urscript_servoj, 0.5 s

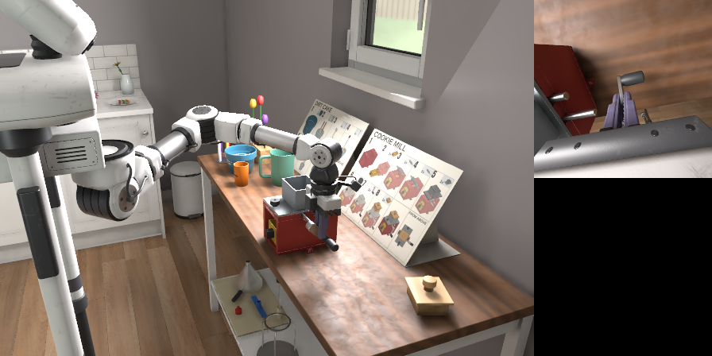R joints -44 101 94 100 79 85 -54, 750 -53 112, -2 0 -100, -2 -100 0, 5. Torso joints 674. Base. Camera 221 -988 716, 34 86 -39, 93 -38 -1
servoj([-0.7683, 1.7676, 1.6341, 1.7407, 1.3754, 1.4888, -0.9371])
rq_move(242)
set_torso([0.674])
set_base([0.000, 0.000, 0.0000])

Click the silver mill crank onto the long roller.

servoj([-0.7857, 1.7451, 1.6582, 1.6813, 1.3962, 1.4788, -0.8602])
rq_move(255)
